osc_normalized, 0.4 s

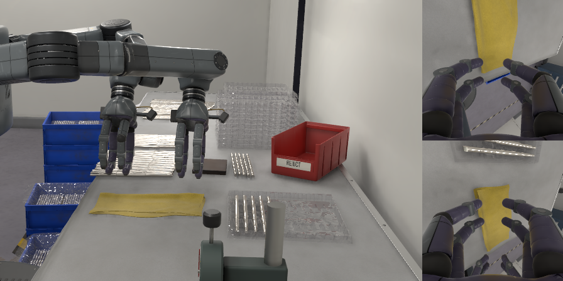R 669 -226 81, -3 -51 -86, -6 -85 52, 39, tips 22 -29 176, 22 29 176, -22 29 176, -22 -29 176. L 482 -216 80, -2 -52 -86, -6 -85 52, 39, tips 22 30 176, 22 -29 176, -22 -29 176, -22 29 176. Camera 711 -1650 521, 1 97 -25, 100 0 3

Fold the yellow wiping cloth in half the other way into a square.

[-0.042, -0.222, 0.101, 0.184, -0.073, -0.361, 0.40, 0.000, 0.000, 0.000, 0.000, 0.000, 0.000, 0.000, 0.000, 0.000, 0.000, 0.000, 0.000, 0.044, 0.034, 0.101, 0.183, -0.067, -0.359, 0.41, 0.000, 0.000, 0.000, 0.000, 0.000, 0.000, 0.000, 0.000, 0.000, 0.000, 0.000, 0.000]
